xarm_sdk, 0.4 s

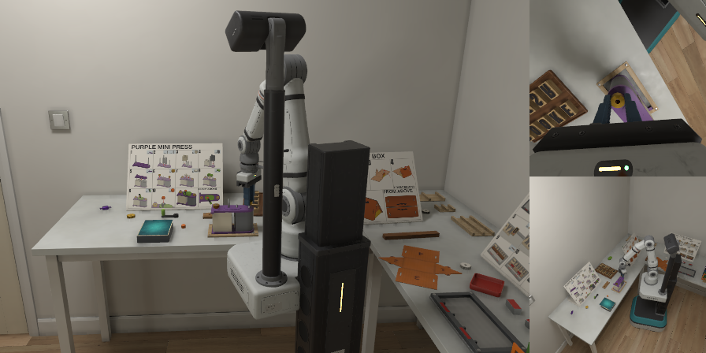R 394 47 126, 0 0 -100, -66 75 0, 23. Base. Camera -1053 567 711, 88 -36 -30, -37 -93 1
arm.set_servo_cartesian([394.4, 47.1, 125.6, -179.8, 0.0, -138.9])
arm.set_gripper_position(179)
base.move(0.0, 0.0, 0.0)

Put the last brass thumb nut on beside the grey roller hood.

arm.set_servo_cartesian([394.3, 47.0, 120.6, -179.8, 0.0, -138.9])
arm.set_gripper_position(3)
